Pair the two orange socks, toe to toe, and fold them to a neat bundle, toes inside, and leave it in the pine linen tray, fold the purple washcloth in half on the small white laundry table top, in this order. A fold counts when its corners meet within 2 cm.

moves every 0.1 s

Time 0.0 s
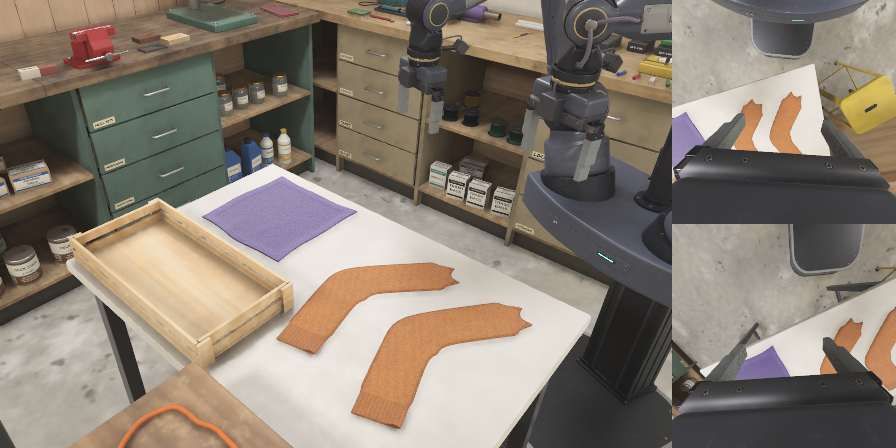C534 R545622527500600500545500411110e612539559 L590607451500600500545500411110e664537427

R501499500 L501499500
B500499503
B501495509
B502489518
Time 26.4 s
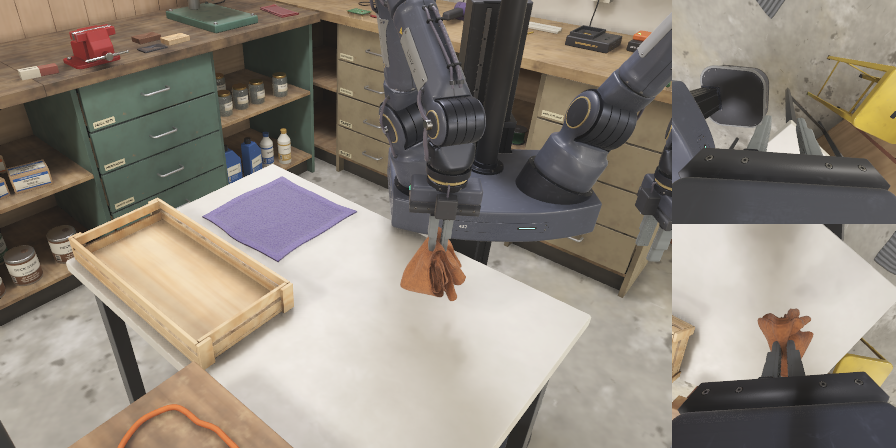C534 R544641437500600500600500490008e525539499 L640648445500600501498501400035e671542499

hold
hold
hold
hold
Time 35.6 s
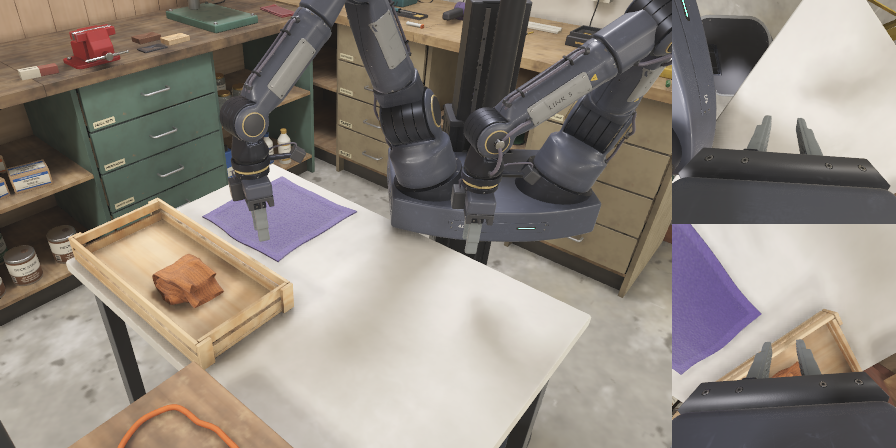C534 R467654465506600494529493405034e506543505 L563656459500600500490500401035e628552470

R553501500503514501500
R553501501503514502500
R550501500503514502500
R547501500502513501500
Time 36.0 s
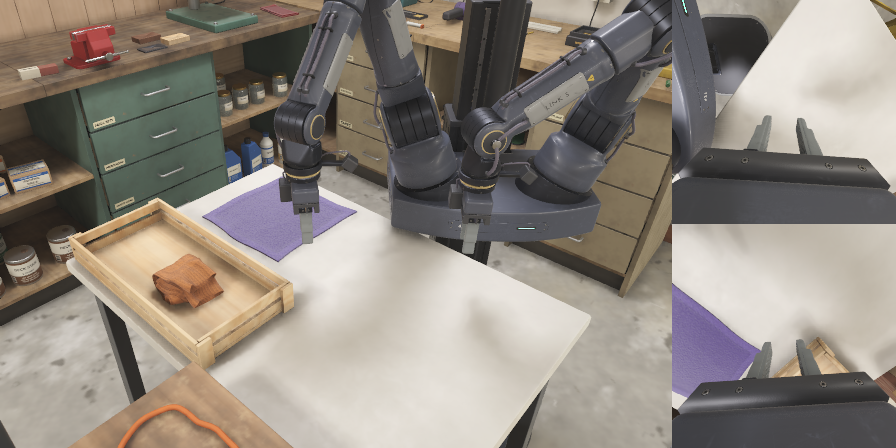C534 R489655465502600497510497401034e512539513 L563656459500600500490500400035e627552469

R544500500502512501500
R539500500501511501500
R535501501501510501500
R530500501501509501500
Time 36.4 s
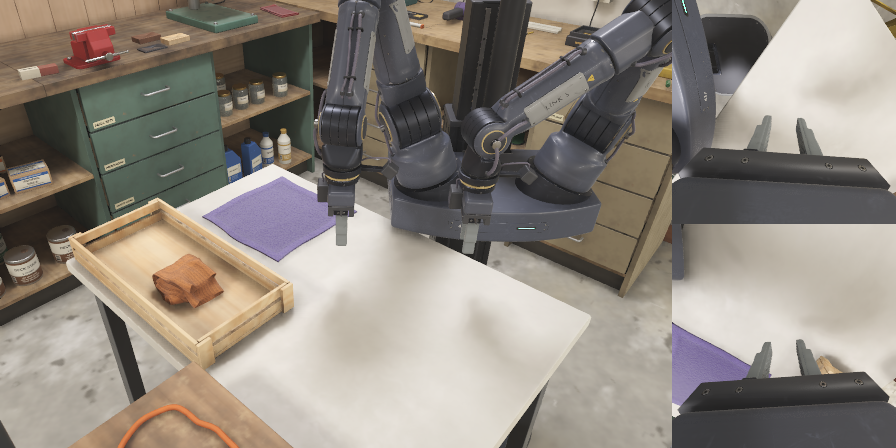C534 R505656464500600499495499400034e514538516 L563656459500600500490500400035e627552469

R524500501501507501500
R514499501
L501499501
hold
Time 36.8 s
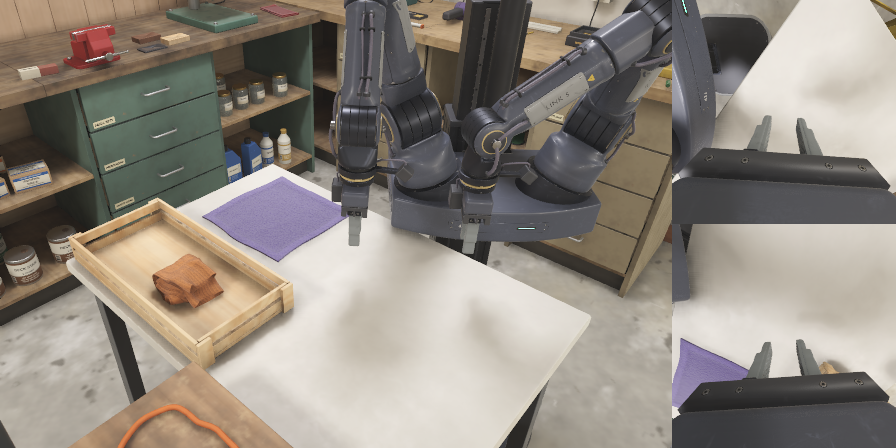C534 R509655464500600500490500400034e515538516 L563656459500600500490500400035e627552469

hold
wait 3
L502499500
hold
hold
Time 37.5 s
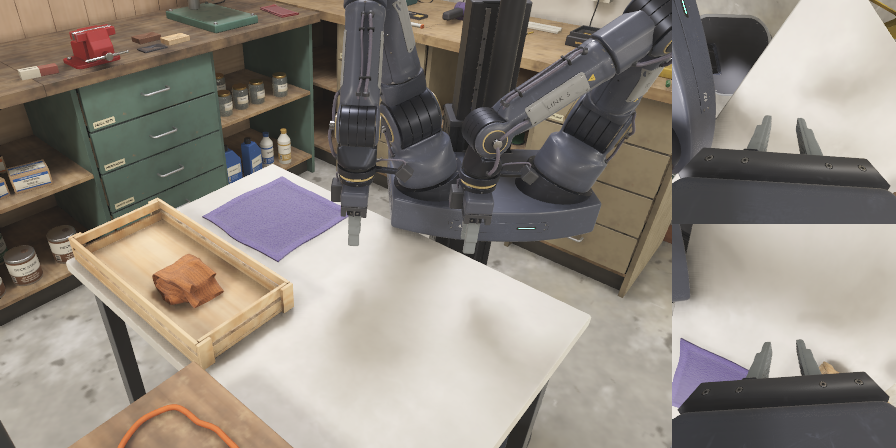C534 R509655464500600500490500400034e515538516 L563656459500600500490500400035e627552469

hold
B499499497
B495496488
B490492475
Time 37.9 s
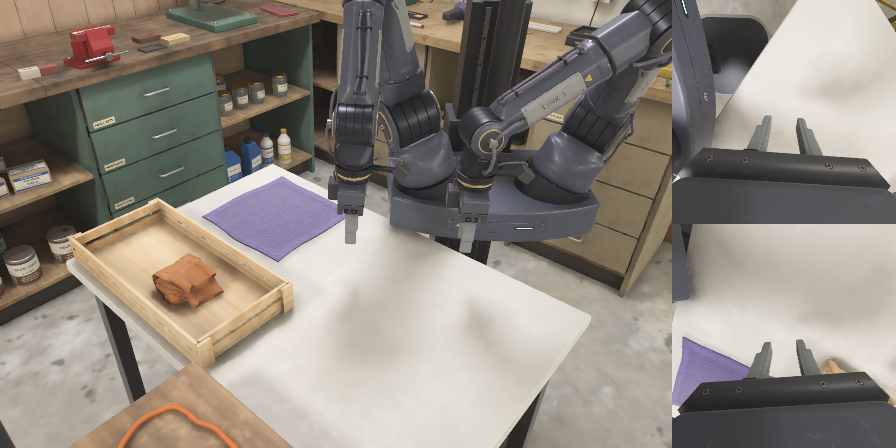C534 R507655467500600500488500401034e514538518 L561656461500600500488500401035e625552470

B485489461
B481486449
B477483440
B474480433
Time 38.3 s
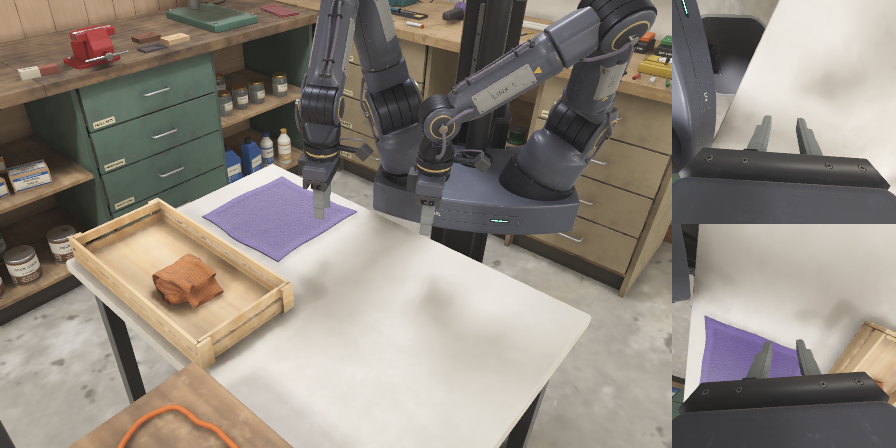C534 R493655487500600500475500403034e506538537 L546656473500600500475500403035e610552474

B472479428
B471479425
L502500500 B470479424
B471480427
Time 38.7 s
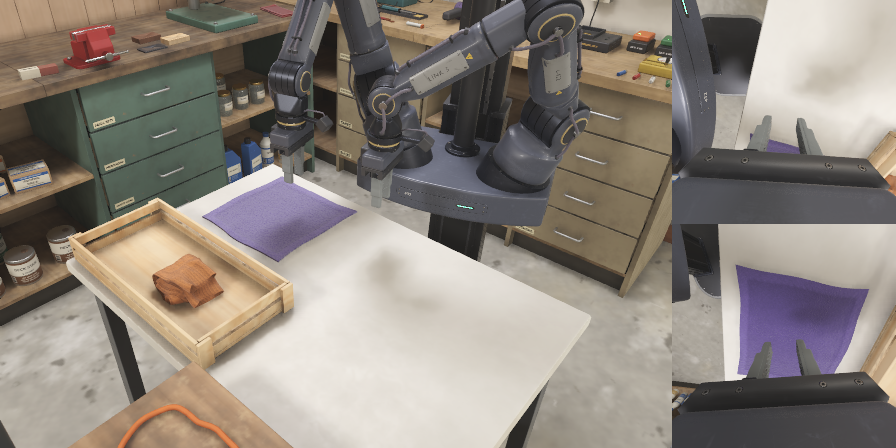C534 R474655528500600500452500412034e500538569 L522656502500600500451500413035e587552484

B474481432
B478483441
B481486451
B485489461
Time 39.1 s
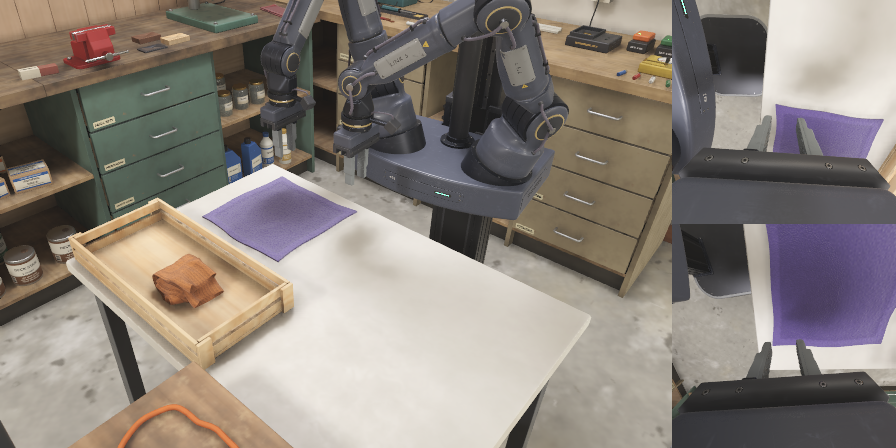C534 R468655557500600500438500422034e500538596 L511656523500600500437500422035e571552496

B491493475
B496496488
R501500499
hold
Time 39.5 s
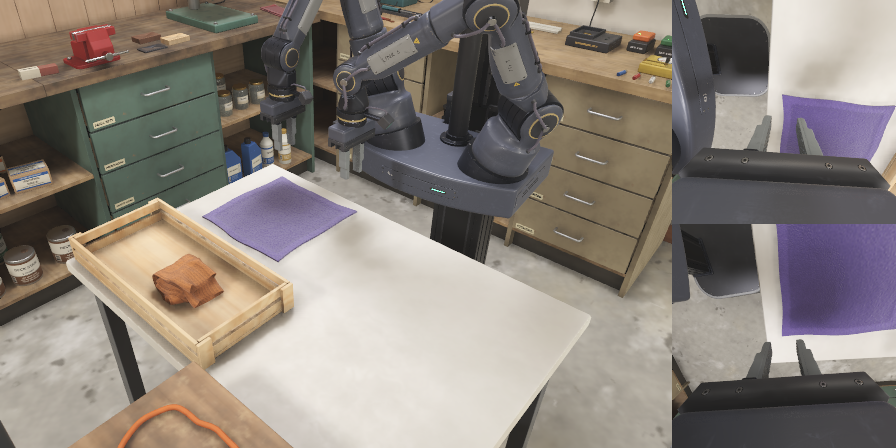C534 R468656563500600500435500424034e501538602 L509656527500600500435500424035e567552500

hold
hold
R500521502 L500521501
R500543502 L499542501
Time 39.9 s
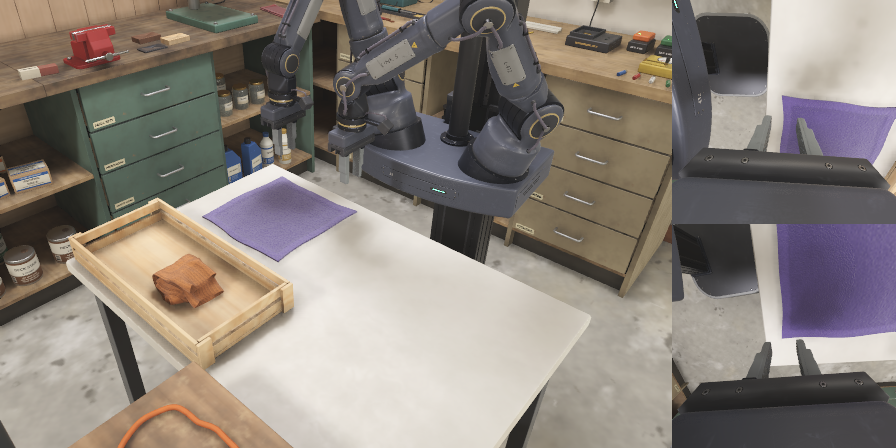C534 R468662563500600500435500424034e500538598 L509662528500600500435500424035e565554500

R499551502500501500500 L499551501
R499545502 L499545502
R501534503 L501534502
R501521501500500500491 L501521501500501501491
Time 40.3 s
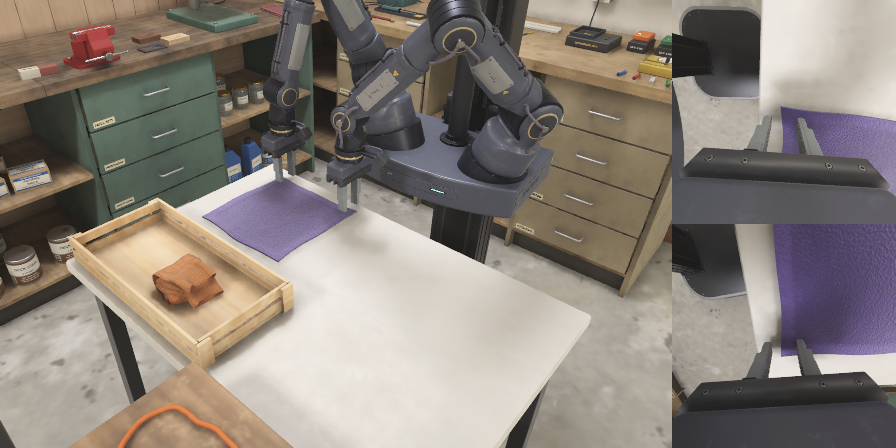C534 R467679564500600500435500424034e487545579 L508679528500600500435500424035e554562501

R500509498 L500510499
R499502496499500500475 L499503497500500500474
R497503495 L497502495
R495502494500500500466 L496502494500500500474
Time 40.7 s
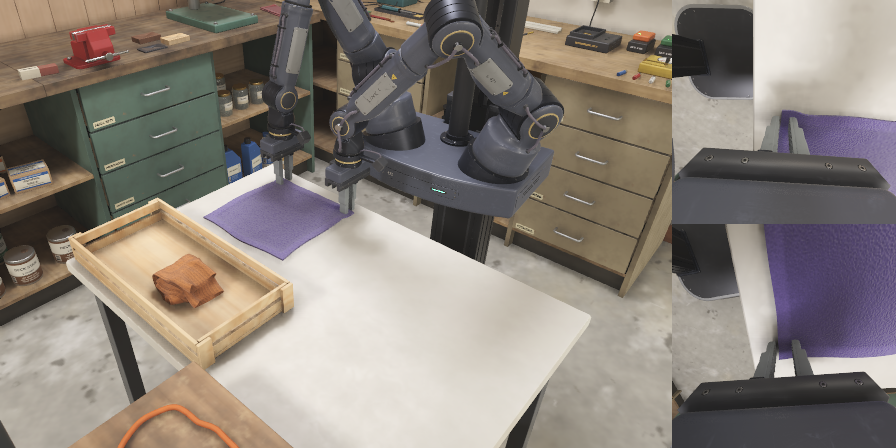C534 R465680562499600499435499424015e484547578 L507680527500600500435499424007e552564501

R497502496 L497502495
R499502498 L499502496
L500502497
hold
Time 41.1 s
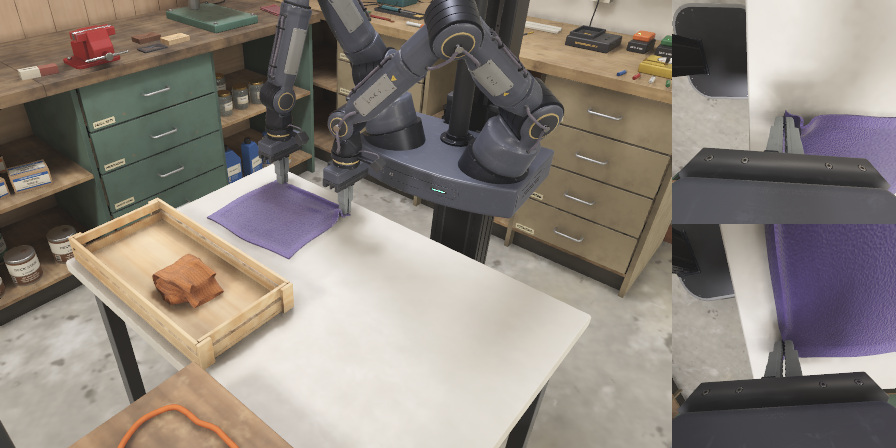C534 R465680561500600500435500424003e484547577 L506680526499600500434499425003e552564500

R500501499
R499499499 L500500497
R495491495 L497491493
R491480489 L493480488
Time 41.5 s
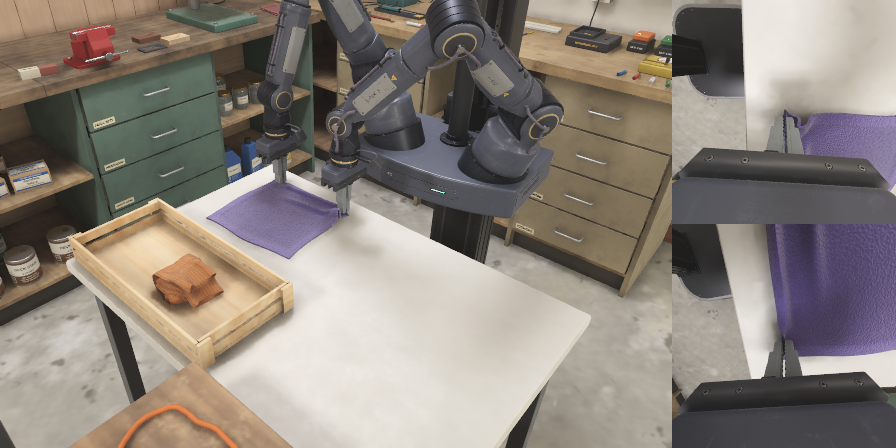C534 R463678560500600500435500424003e485547577 L504678524500600500434499425003e553564499

R486468484 L488469483
R483462480 L484463479
R479463476 L480464475
R477468473 L478468472
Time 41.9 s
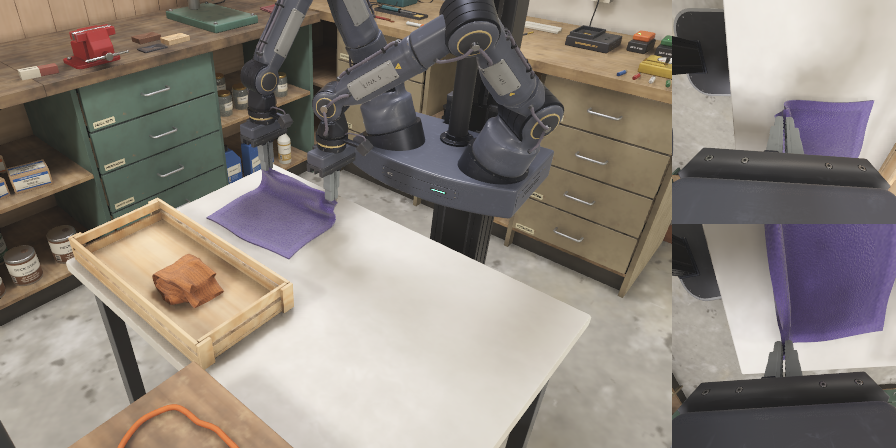C534 R455663550500600500434500424003e491543582 L496663515499600500434500425003e559561495

R477472473 L478472472
R480477476 L481477476
R488486486 L490487486
hold
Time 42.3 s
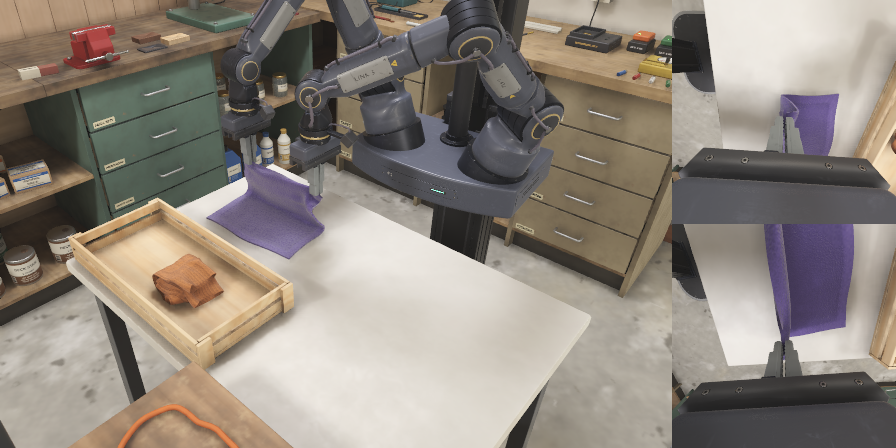C534 R448656542500600500435500424003e491543580 L489656506500600500434500424003e559563493

hold
hold
hold
L501500500
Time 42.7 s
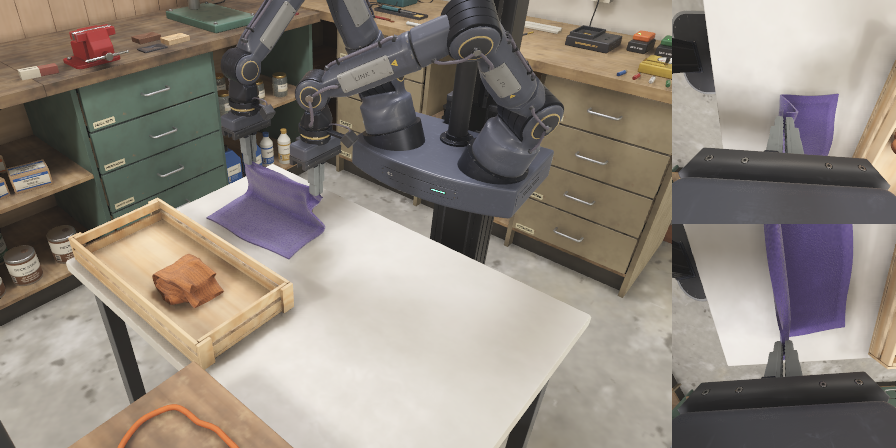C534 R448656542500600499435500424003e491543580 L489656506500600500434500424003e559563493

hold
hold
hold
hold
R493505491500497501500 L497505493500497500500
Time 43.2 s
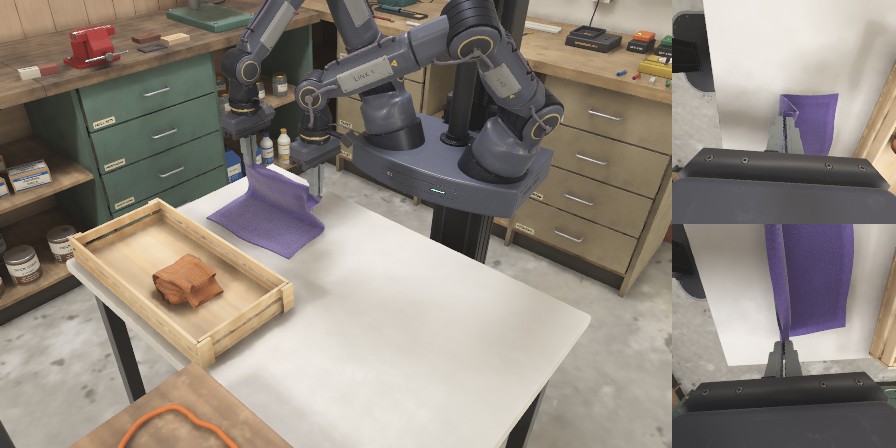C534 R448656542500600500435500424003e491543580 L489656506500600500434499424003e559563493

R485511480500495501500 L491511486500495500500
R480516474501495500500 L487517481500495500500
R479518474500496500500 L485519480500496500500
R480524473 L484524478500497500500
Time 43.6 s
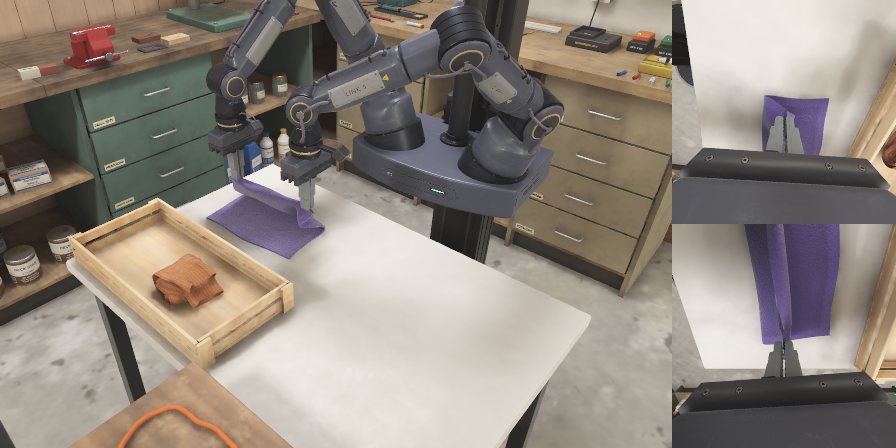C534 R440662532501600500440501420003e484550569 L484662499500600500440500420003e554569491

R481529474 L484529476
R484530477500499501500 L485530477
R487526482500499501522 L488526481499500500522
R492517489 L493518488
